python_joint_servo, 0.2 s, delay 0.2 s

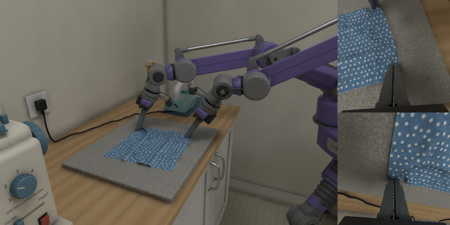R joints 15 61 90 -3 60 19, 734 -396 33, 34 -17 -93, 52 86 3, 2. L joints -33 44 112 5 53 159, 567 -262 33, 35 -39 -85, -77 -63 -3, 2. Torso joints 275. Camera 900 514 457, -29 -88 -37, -95 32 -2
right.servo_j([0.253, 1.062, 1.564, -0.053, 1.052, 0.323])
right.gripper.move(0.002)
left.servo_j([-0.580, 0.769, 1.955, 0.085, 0.922, 2.767])
left.gripper.move(0.002)
torso.move(0.275)

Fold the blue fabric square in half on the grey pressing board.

right.servo_j([0.248, 1.057, 1.565, -0.053, 1.041, 0.320])
right.gripper.move(0.004)
left.servo_j([-0.572, 0.771, 1.942, 0.094, 0.930, 2.757])
left.gripper.move(0.003)
